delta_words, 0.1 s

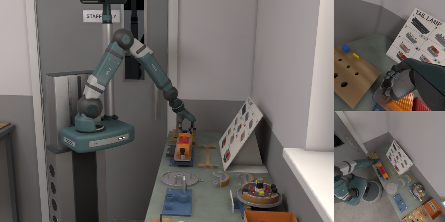R 100 555 1890, -16 96 25, 99 16 1, 19, tips 14 29 124, 24 62 125, 5 63 124. Base. Camera 627, 0 23 97, 100 -1 0

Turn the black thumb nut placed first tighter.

R left 1 tipnear 2 ccw 4 tipright 1 open 6t500496500i500504500m500504500
